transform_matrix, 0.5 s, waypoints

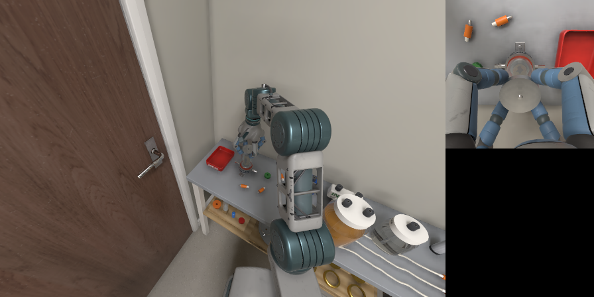R 594 264 141, 0 0 -100, 84 55 0, 52, tips 0 -35 157, 36 0 157, 0 36 157, -35 0 157. Base. Camera 17 190 722, 67 23 -71, 33 -95 0
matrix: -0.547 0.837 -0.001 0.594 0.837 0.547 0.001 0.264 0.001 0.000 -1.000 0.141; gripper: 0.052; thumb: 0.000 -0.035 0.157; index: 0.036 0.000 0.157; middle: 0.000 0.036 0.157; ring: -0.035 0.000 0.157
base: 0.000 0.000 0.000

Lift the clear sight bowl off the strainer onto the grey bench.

matrix: -0.547 0.837 0.000 0.589 0.837 0.547 0.001 0.268 0.001 0.000 -1.000 0.241; gripper: 0.037; thumb: 0.000 -0.019 0.151; index: 0.009 0.000 0.145; middle: 0.000 0.008 0.145; ring: -0.009 0.000 0.145
